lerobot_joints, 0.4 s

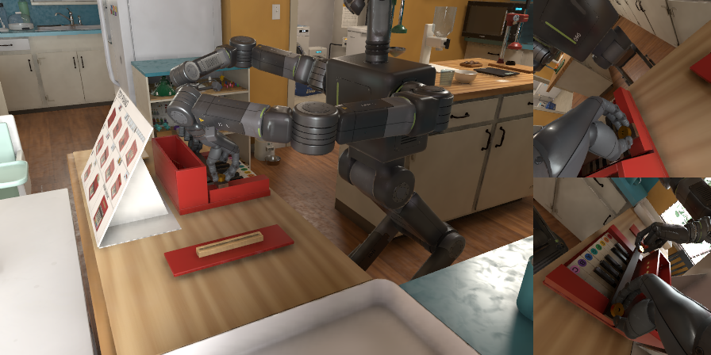R joints 113 59 -113 96 124 -60 -66, 484 -260 955, 14 -8 -99, 2 100 -8, 17, tips 12 29 124, 24 62 125, 6 60 124, -9 41 57, -21 41 52. L joints 94 3 -85 53 119 -105 -122, 484 -22 953, 9 -14 -99, 99 10 8, 17, tips 17 -30 124, 24 -61 124, 6 -63 125, -10 -41 58, -21 -40 53. Torso joints 262. Base. Camera 835 928 1416, -41 -81 -42, -89 45 1
{"right_j1.pos": 113.0, "right_j2.pos": 59.4, "right_j3.pos": -112.5, "right_j4.pos": 95.6, "right_j5.pos": 124.3, "right_j6.pos": -60.3, "right_j7.pos": -66.3, "right_grip.pos": 18, "right_thumb_x.pos": 12.3, "right_thumb_y.pos": 29.0, "right_thumb_z.pos": 123.8, "right_index_x.pos": 23.9, "right_index_y.pos": 62.0, "right_index_z.pos": 125.3, "right_middle_x.pos": 6.3, "right_middle_y.pos": 60.2, "right_middle_z.pos": 124.3, "right_ring_x.pos": -9.4, "right_ring_y.pos": 40.6, "right_ring_z.pos": 57.4, "right_little_x.pos": -21.4, "right_little_y.pos": 40.8, "right_little_z.pos": 51.9, "left_j1.pos": 93.5, "left_j2.pos": 3.0, "left_j3.pos": -85.2, "left_j4.pos": 53.2, "left_j5.pos": 118.5, "left_j6.pos": -105.0, "left_j7.pos": -122.3, "left_grip.pos": 17, "left_thumb_x.pos": 16.6, "left_thumb_y.pos": -30.4, "left_thumb_z.pos": 123.7, "left_index_x.pos": 23.6, "left_index_y.pos": -60.8, "left_index_z.pos": 124.4, "left_middle_x.pos": 6.3, "left_middle_y.pos": -63.4, "left_middle_z.pos": 124.8, "left_ring_x.pos": -9.6, "left_ring_y.pos": -40.6, "left_ring_z.pos": 58.4, "left_little_x.pos": -21.0, "left_little_y.pos": -40.3, "left_little_z.pos": 53.0, "t1.pos": 261.9, "forward.pos": 0.0, "left.pos": 0.0, "turn_left.pos": 0.0}

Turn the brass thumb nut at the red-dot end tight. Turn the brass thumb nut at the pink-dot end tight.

{"right_j1.pos": 113.0, "right_j2.pos": 59.5, "right_j3.pos": -112.5, "right_j4.pos": 96.1, "right_j5.pos": 124.3, "right_j6.pos": -60.4, "right_j7.pos": -66.3, "right_grip.pos": 4, "right_thumb_x.pos": 15.3, "right_thumb_y.pos": 31.9, "right_thumb_z.pos": 123.3, "right_index_x.pos": 24.0, "right_index_y.pos": 59.9, "right_index_z.pos": 124.4, "right_middle_x.pos": 6.3, "right_middle_y.pos": 59.1, "right_middle_z.pos": 124.3, "right_ring_x.pos": -10.4, "right_ring_y.pos": 41.6, "right_ring_z.pos": 56.4, "right_little_x.pos": -21.4, "right_little_y.pos": 41.8, "right_little_z.pos": 50.9, "left_j1.pos": 93.8, "left_j2.pos": 3.0, "left_j3.pos": -85.4, "left_j4.pos": 53.9, "left_j5.pos": 118.2, "left_j6.pos": -104.7, "left_j7.pos": -121.6, "left_grip.pos": 4, "left_thumb_x.pos": 14.7, "left_thumb_y.pos": -35.9, "left_thumb_z.pos": 122.7, "left_index_x.pos": 23.4, "left_index_y.pos": -59.0, "left_index_z.pos": 124.3, "left_middle_x.pos": 6.1, "left_middle_y.pos": -60.6, "left_middle_z.pos": 123.8, "left_ring_x.pos": -9.6, "left_ring_y.pos": -41.3, "left_ring_z.pos": 56.7, "left_little_x.pos": -21.2, "left_little_y.pos": -40.6, "left_little_z.pos": 52.3, "t1.pos": 261.9, "forward.pos": -0.1, "left.pos": -0.1, "turn_left.pos": 0.0}
